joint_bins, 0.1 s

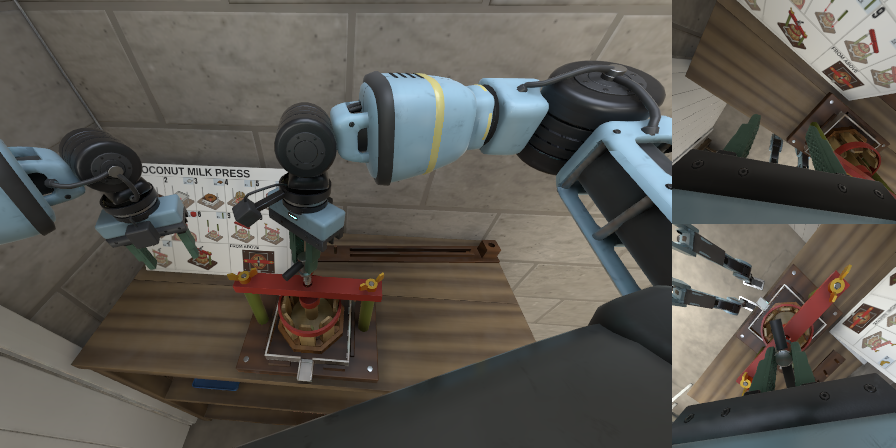R joints 119 24 -97 105 106 -80 -46, 412 -44 268, -8 11 -99, 82 57 -1, 21. L joints 117 36 -104 92 -82 82 -121, 521 195 229, 0 0 -100, 8 -100 0, 64. Torso joints 475. Base. Head -16 45. Camera 145 -22 618, 68 -19 -71, -27 -96 0

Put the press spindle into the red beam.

127 128 128 128 127 129 128 0 128 128 128 128 128 128 128 148 128 128 128 128 128 128
